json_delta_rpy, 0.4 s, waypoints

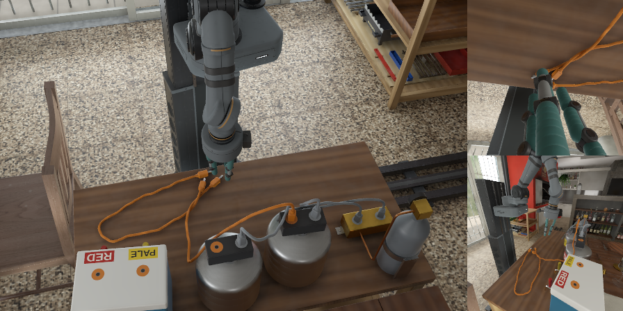R 420 -124 195, -17 8 -98, 65 -74 -17, 31. Base. Camera 1185 -429 1265, -58 25 -77, 39 92 1

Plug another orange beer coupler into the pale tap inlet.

{"arm": {"position": {"x": -73.4, "y": -37.1, "z": -99.8}, "rotation": {"roll": 18.2, "pitch": 11.9, "yaw": -13.3}}}
